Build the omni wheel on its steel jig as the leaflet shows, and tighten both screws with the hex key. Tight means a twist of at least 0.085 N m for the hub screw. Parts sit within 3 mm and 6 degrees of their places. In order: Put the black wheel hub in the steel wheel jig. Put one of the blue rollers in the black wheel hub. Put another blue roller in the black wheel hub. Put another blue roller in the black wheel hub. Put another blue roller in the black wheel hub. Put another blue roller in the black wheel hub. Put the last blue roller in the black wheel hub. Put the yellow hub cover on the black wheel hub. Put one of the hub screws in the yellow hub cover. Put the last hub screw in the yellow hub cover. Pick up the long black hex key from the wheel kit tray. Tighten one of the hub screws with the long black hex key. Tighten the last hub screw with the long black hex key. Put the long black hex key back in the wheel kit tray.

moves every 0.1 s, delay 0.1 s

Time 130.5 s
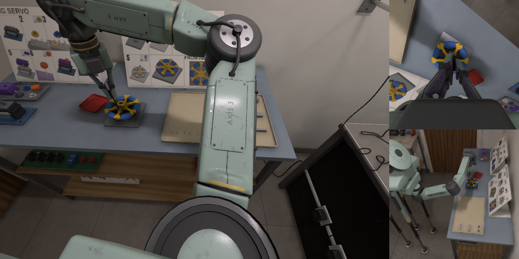C553 R428588349500600500407500464003e514541324

R499500499500537500500e499500500
R498500500500552500500e498501501
R497500501500560500500
R497500501500561500500e496501501
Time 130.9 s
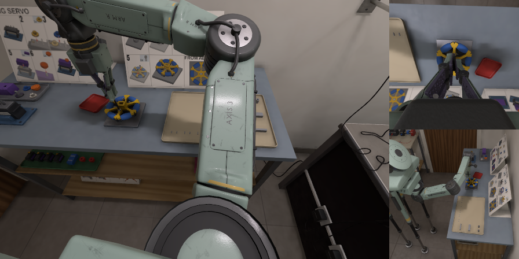C553 R427588349500600500407500536003e513540323

R497500501500560500500
R497500502500557500500e497504502
R498500501500536500500e498506503
R499500500500514500500
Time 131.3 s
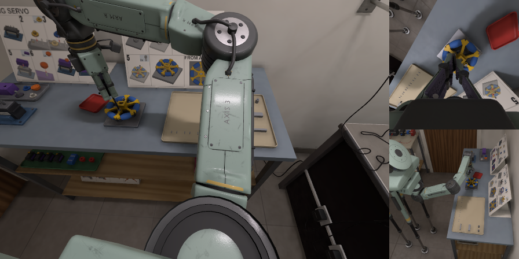C553 R426588350500600500447500585003e512541324

R501500500
hold
hold
hold
R500496500500495500500
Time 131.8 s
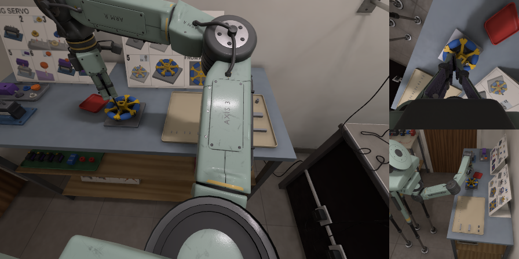C553 R427588350500600500448500585003e512541324

R500493499500487500500
R501494498500469500500
R502498498500451500500
R503501499500442500500
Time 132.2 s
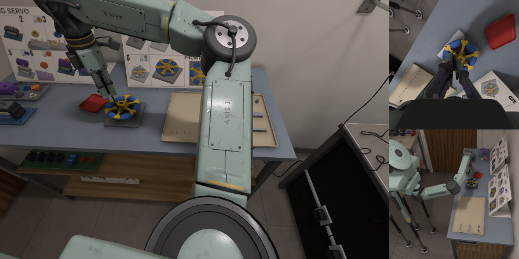C553 R427586349500600500424500565003e512543325

R503500499500439500500e501517506
R503500500500439500500
R503500500500439499500
R503501501500440499500e502500500
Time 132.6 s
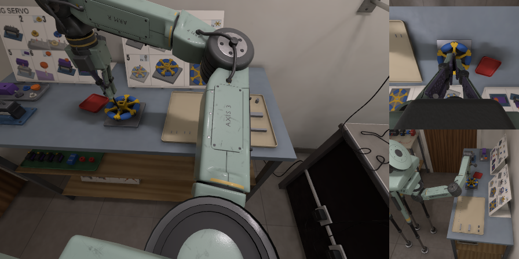C553 R428586349500600500401500484003e512549327

R503500502500439500500
R502500502500440500500e503499499
R501501503500440500500e501498499
R501500503500439500500
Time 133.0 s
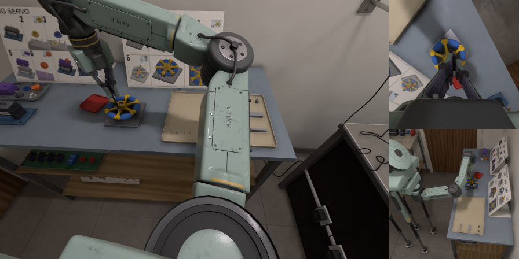C553 R429586350500600500449501414003e513549327

R501499503500439500500e501500500
R500500503500440500500e500497499
R499500503500440500500
R498500503500440500500e498499500
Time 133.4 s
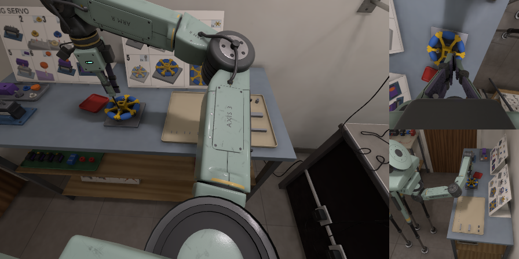C553 R429586351500600501534501406003e513549327

R498500502500439500500e497497500
R497500501500438500500
R497501501500439500500e496501501
R497501501500438499500e497497499
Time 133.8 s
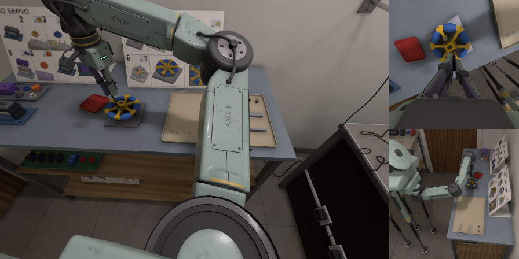C553 R428587352499600500594501465003e512550327

R497499500500439500500
R497499499500440500500e497502501
R498501499500440500500e499496499
R498501498500439500500
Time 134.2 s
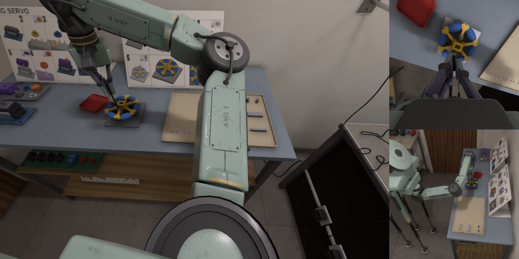C553 R427587352500600500581500559003e511549327

R498500498500443500500
R498500498500463500500
R499500499500486499500
R500499500
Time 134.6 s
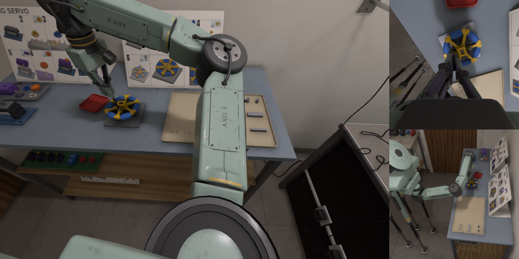C553 R426587351500600500538500592003e510551328

R500499500500500500500
R501500500
R500502500500502500500
R500503501500503500500
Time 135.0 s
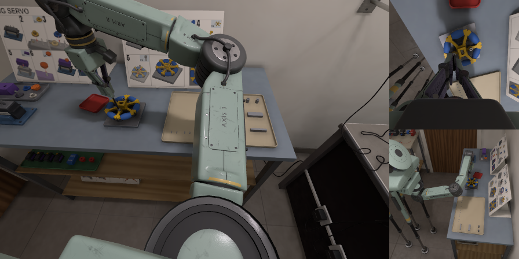C553 R427587351500600500538500593003e510551328

R500504501500504500500
R501503501500509500500
R501502501500528500500
R501501502500548500500
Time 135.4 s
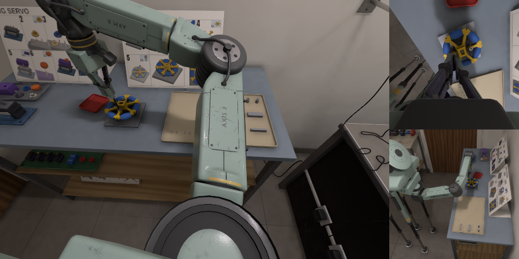C553 R427588351500600500548500588003e510551328

R502501502501559500500
R503501502501561500500
R503501501501562500500
R503501501500560500500
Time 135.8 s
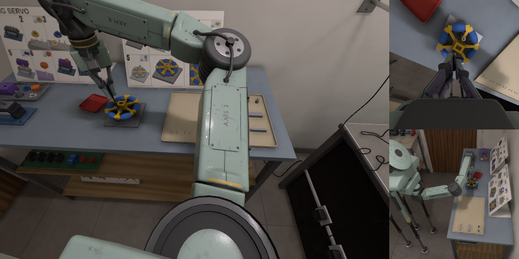C553 R428588352500600500597500523003e512546326

R503501500500561500500
R503501499501561500500
R503501498501561500500e504491496
R502500498501561500500e503495497
